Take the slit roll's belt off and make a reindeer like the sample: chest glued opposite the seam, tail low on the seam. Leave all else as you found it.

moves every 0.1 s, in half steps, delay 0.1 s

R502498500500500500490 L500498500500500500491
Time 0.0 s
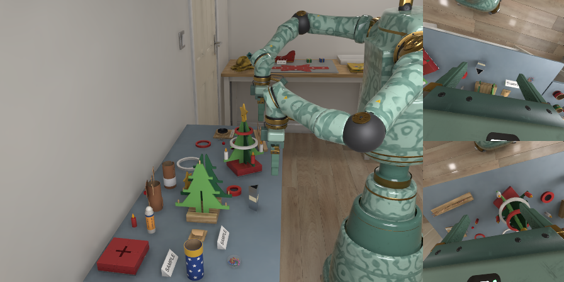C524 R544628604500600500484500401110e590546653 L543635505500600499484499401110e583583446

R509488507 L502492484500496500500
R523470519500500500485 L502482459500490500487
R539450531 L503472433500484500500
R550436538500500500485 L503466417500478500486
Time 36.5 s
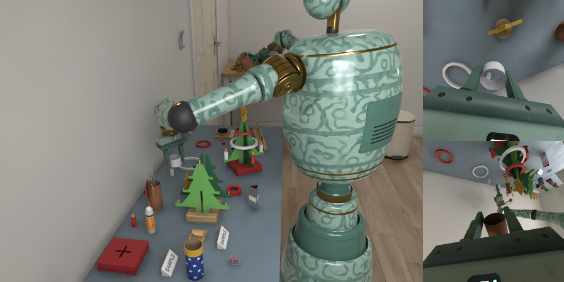C524 R537594632434558453558500419045e637596669 L455667565504600502422504437049e477591499

L480542472495482507500
L490520487499490504500
hold
hold
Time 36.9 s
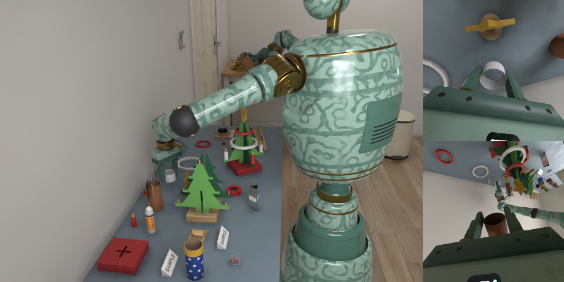C524 R537594632434558453558500419045e637596669 L451674560500600500430500428049e477593498

hold
L502520500
L502540500
L502538500
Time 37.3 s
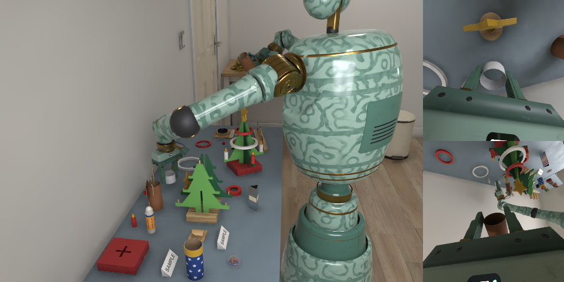C524 R537594632434558453558500419045e637596669 L451677560500600500430500429049e477593499

L500522500
L500508498500500500500
hold
L500500500500500500496
L500500500500500500509
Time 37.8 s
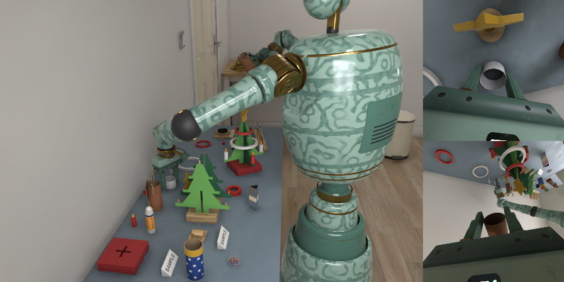C524 R537594632434558453558500419045e637596669 L451681560500600500430500429049e478596500

hold
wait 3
L500500500500500500513
hold
hold
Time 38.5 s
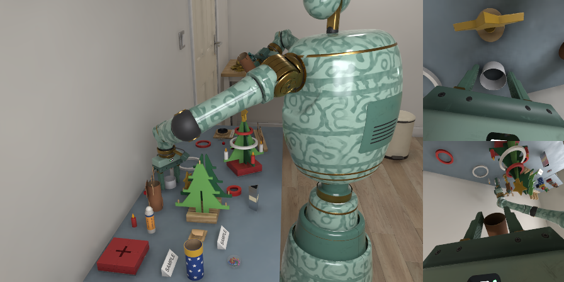C524 R537594632434558453558500419045e637596669 L451681560500600500430500429062e478597500

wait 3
L502470498
L504438501500502500500
L516414514504512497500
L532408530505522493500
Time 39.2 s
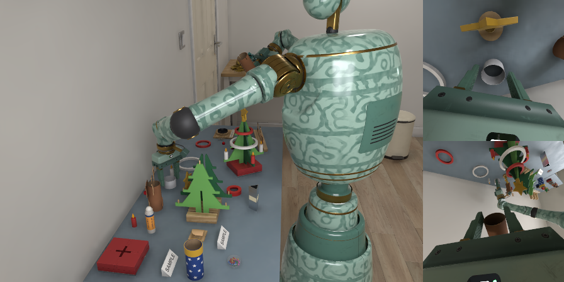C524 R537594632434558453558500419045e637596669 L452673561500600500429500429062e477591498

L548408542507534491500
L559412550509540489500
L562412554513544488500
L564412556513544490500
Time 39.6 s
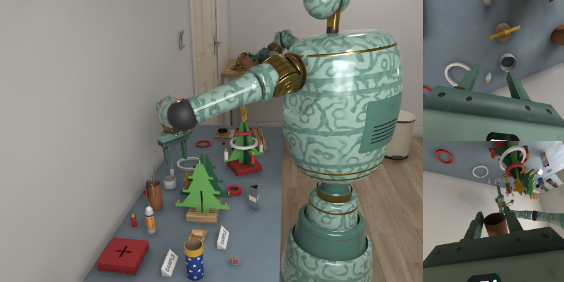C524 R537594632434558453558500419045e637596669 L460657568505600505417507445062e476587498

L564412556515544490500
L562412556515544490500
L562412556515544492500
L562414554515542494500
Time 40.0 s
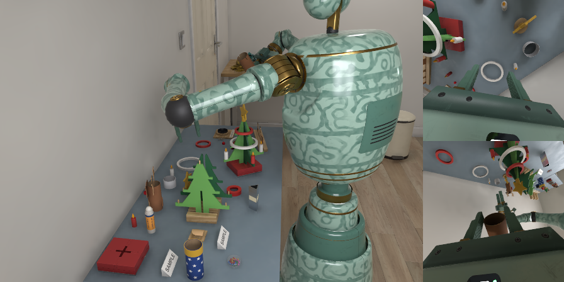C524 R537594632434558453558500419045e637596669 L475636581516598512404518479062e473586504

L564412554517542494500
L562414554519540493500
L564412554519540493500
L562412554520540495500
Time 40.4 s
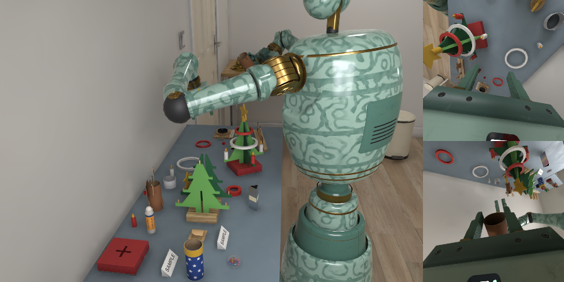C524 R537594632434558453558500419045e637596669 L488618593524595518403523511062e471586515

L562412554522542497500
L564412554524540497500
L562414554524538497500
L562412554524540497500
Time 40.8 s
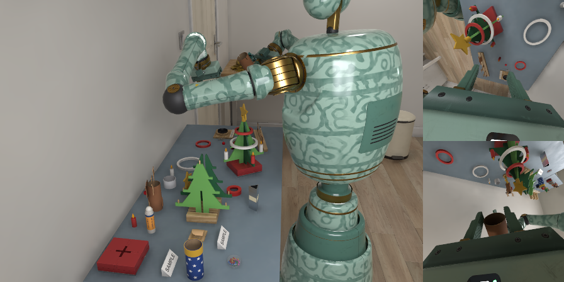C524 R537594632434558453558500419045e637596669 L501600604533591524412521542062e470582530

L562412554524538499500e508482588
L564410554526538498500
L564412554526536498500
L562418552526536500500
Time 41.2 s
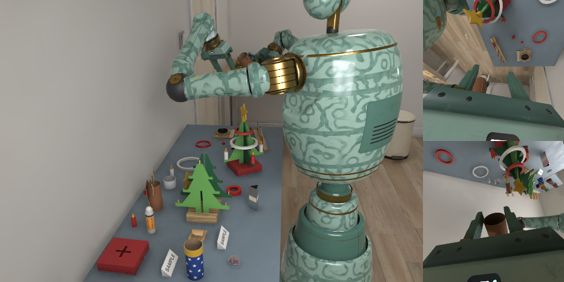C524 R537594632434558453558500419045e637596669 L512584614540587529425513565062e471579544

L559448548522528501500
L554486543516518500500
L548530538510510499500e527544547
L545560532
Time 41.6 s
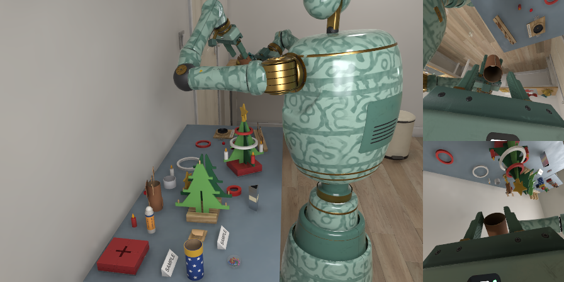C524 R537594632434558453558500419045e637596669 L524573625546583532440502580062e476576559

L540568527
L533558522500498500497
L520534513
L508510503502500500497
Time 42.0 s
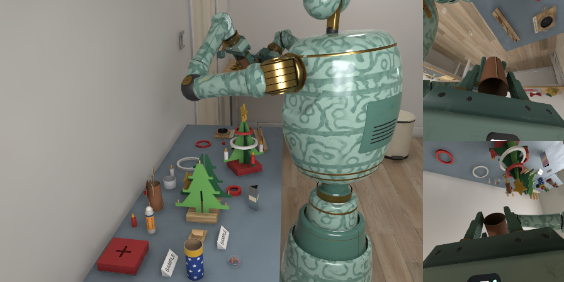C524 R537594632434558453558500419045e637596669 L533587631547582533442501581059e481588565

hold
L500498498500500500497
hold
L500500500500500500497
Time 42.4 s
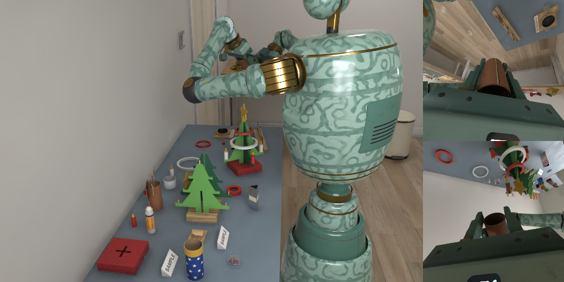C524 R537594632434558453558500419045e637596669 L534587631547582533442500581053e481589565

hold
L500500498500500500497
hold
L500498500500500500497
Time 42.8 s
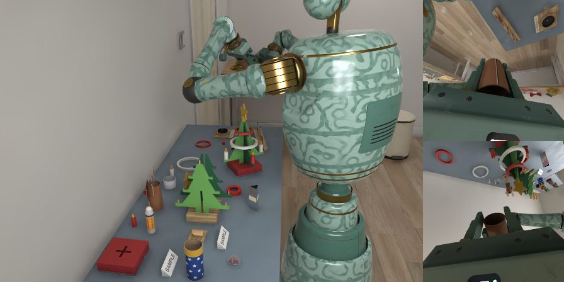C524 R537594632434558453558500419045e637596669 L534587631547582533442500581047e481589565

hold
L500498500500500500497
hold
L502498498500500500497
L502498498500500500497
L502498500500500500497
L500498500500500500497
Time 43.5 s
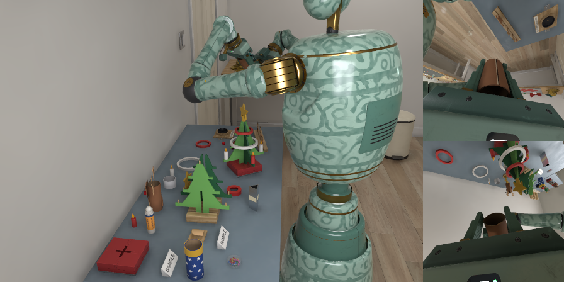C524 R537594632434558453558500419045e637596669 L534587631547582533442500581045e481589565

L500500500500500500497
L500500498500500500497
L500498498500500500497
R502498498500500500515 L502498500500500500497
L502498500500500500497
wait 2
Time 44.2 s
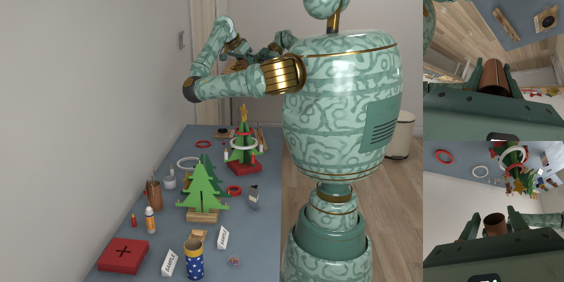C524 R537594632434558453558500419060e637596669 L534587631547582533442501581045e481588565

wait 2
R520482513
R540464529
R549454536
R547458532
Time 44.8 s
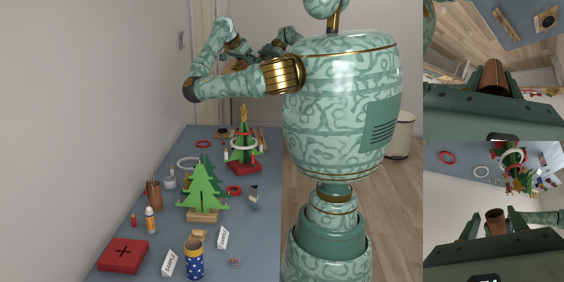C524 R544588637434558453558500418060e643592671 L534587631547582533442501581045e481588565

R529474520
hold
hold
hold
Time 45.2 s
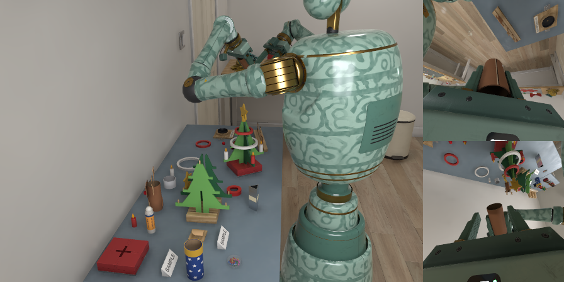C524 R547585640434558453558500419060e646590671 L534587631547582533442501581045e481588565

hold
B497502502
B492507507
B486512512
R499496492 B480516516
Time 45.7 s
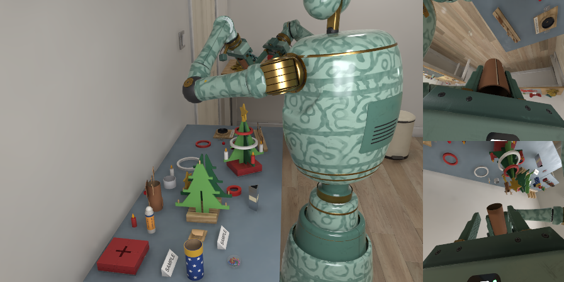C524 R546585637434558452559500419060e644590668 L533587628547582533441501581045e481588559

B475521520
B470525524
B465528528
B461531532
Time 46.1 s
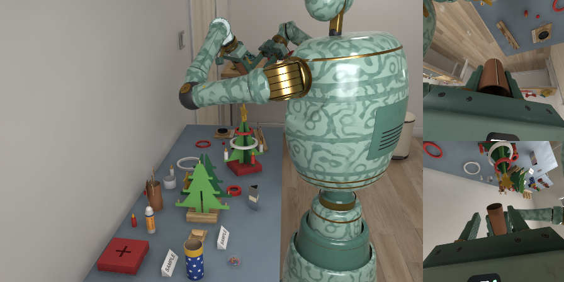C524 R541585622437558448563500422060e637590659 L528587612545582536437501578045e480588542

B459534534
B457535535
B454537536
L501498496 B454536536
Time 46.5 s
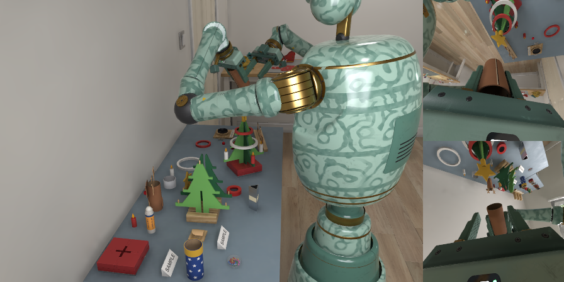C524 R532585593442558442570500429060e625590640 L521587582541582540430501571045e480588508

B454537537
B455536536
B457535535
B460532532
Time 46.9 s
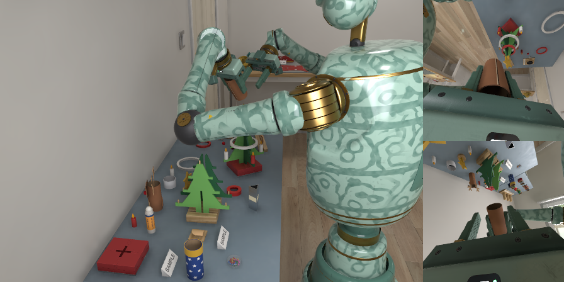C524 R527585556450558436578500438060e612590611 L516587544536582545422501562045e485588461

B463529530
B467526527
B471523523
B477520519
